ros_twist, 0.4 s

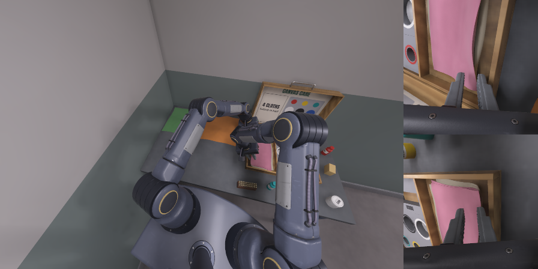R 480 -81 55, 11 -52 -85, -18 83 -53, 18. L 661 -41 55, 11 -52 -85, -18 83 -53, 18. Base. Head 26 54. Camera 40 32 774, 52 25 -81, 44 -90 0

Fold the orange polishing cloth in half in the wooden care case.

right_twist: {linear: {x: -0.012, y: 0.051, z: 0.066}, angular: {x: 0.09, y: 0.02, z: 0.00}}
right_gripper: {position: 0.018}
left_twist: {linear: {x: -0.013, y: 0.052, z: 0.065}, angular: {x: 0.09, y: 0.01, z: 0.00}}
left_gripper: {position: 0.018}
cmd_vel: {linear: {x: 0.000, y: 0.000}, angular: {z: 0.000}}
head: {pan: 0.00, tilt: 0.00}
